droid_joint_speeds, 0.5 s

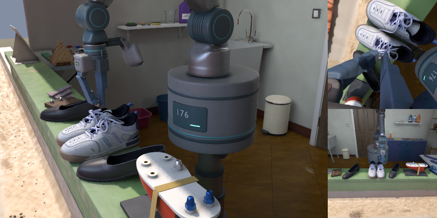R joints 18 25 124 -1 31 -96, 442 -139 172, -1 -1 -100, -98 19 1, 12. Torso joints 327. Base. Camera 1060 598 470, -74 -59 -33, -62 79 -1

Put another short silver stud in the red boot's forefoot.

[-0.58, 0.11, -0.26, 0.00, 0.16, -0.69, 0.90, 0.000, 0.000, 0.000, 0.000]
